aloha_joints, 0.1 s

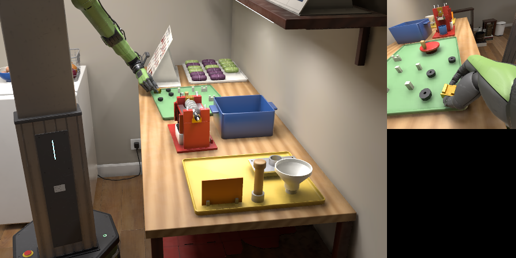R joints 15 32 33 -97 -163, 202 -570 25, -28 -61 -74, -91 42 0, 14, tips 15 27 124, 15 68 125, 6 44 74, -10 40 66. Torso joints 922. Base. Camera -1900 53 763, 85 -34 -40, -37 -93 -1
[0.267, 0.560, 0.574, -1.690, -2.852, 0.15, 0.015, 0.027, 0.124, 0.015, 0.068, 0.125, 0.006, 0.044, 0.074, -0.010, 0.040, 0.066, 0.922, 0.000, 0.000, 0.000]

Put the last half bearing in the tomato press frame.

[0.265, 0.560, 0.577, -1.694, -2.852, 0.12, 0.016, 0.033, 0.123, 0.016, 0.062, 0.124, 0.006, 0.044, 0.072, -0.010, 0.040, 0.065, 0.922, 0.000, 0.000, 0.000]
